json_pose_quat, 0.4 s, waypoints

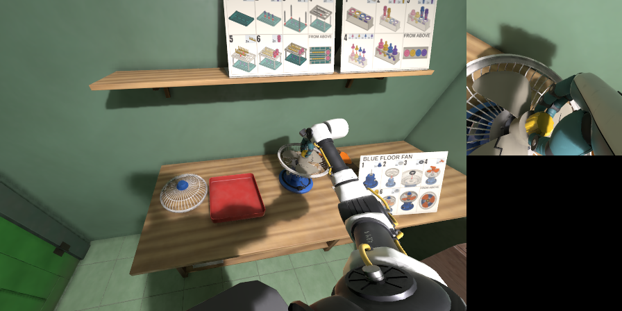R 510 -607 213, 0 0 -100, 92 -38 0, 24, tips 16 27 124, 24 66 125, 6 66 125, -10 43 56, -22 42 51. Base. Camera 71 -38 704, 72 -29 -63, -37 -93 0
{"arm": {"position": [0.510, -0.607, 0.213], "rotation": [0.000, 0.831, 0.556, -0.003], "gripper": 0.024, "thumb": [0.016, 0.027, 0.124], "index": [0.024, 0.066, 0.125], "middle": [0.006, 0.066, 0.125], "ring": [-0.010, 0.043, 0.056], "little": [-0.022, 0.042, 0.051]}, "base": [0.000, 0.000, 0.000]}

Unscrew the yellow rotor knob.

{"arm": {"position": [0.510, -0.609, 0.213], "rotation": [0.000, 0.621, 0.784, -0.002], "gripper": 0.008, "thumb": [0.015, 0.051, 0.116], "index": [0.022, 0.054, 0.122], "middle": [0.005, 0.054, 0.120], "little": [-0.021, 0.041, 0.052]}}
